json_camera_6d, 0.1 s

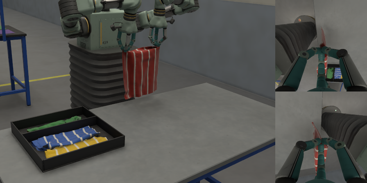R -61 -210 1584, -15 86 48, -15 -50 85, 3, tips 0 -9 146, 8 4 146, -9 5 146. L 98 -251 1694, -7 92 40, 89 24 -40, 0, tips 0 10 146, 4 -4 146, -5 -2 142. Base. Camera 655, 4 -94 -34
{"right": {"position": [-0.061, -0.210, 1.584], "rotation": [-0.978, -0.057, -0.200, -0.146, -0.501, 0.853], "gripper": 0.003, "thumb": [0.000, -0.009, 0.146], "index": [0.008, 0.004, 0.146], "middle": [-0.009, 0.005, 0.146]}, "left": {"position": [0.098, -0.251, 1.694], "rotation": [0.459, -0.321, 0.828, 0.885, 0.242, -0.397], "gripper": 0.000, "thumb": [0.000, 0.010, 0.146], "index": [0.004, -0.004, 0.146], "middle": [-0.005, -0.002, 0.142]}, "base": [0.000, 0.000, 0.000]}

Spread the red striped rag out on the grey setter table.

{"right": {"position": [-0.079, -0.219, 1.606], "rotation": [-0.977, -0.086, -0.196, -0.121, -0.533, 0.837], "gripper": 0.030, "thumb": [0.000, 0.017, 0.130], "index": [-0.024, -0.014, 0.120], "middle": [0.023, -0.013, 0.120]}, "left": {"position": [0.081, -0.260, 1.717], "rotation": [0.382, -0.350, 0.855, 0.920, 0.237, -0.313], "gripper": 0.024, "thumb": [0.000, -0.013, 0.131], "index": [-0.025, 0.014, 0.119], "middle": [0.016, 0.009, 0.124]}, "base": [0.000, 0.000, 0.000]}
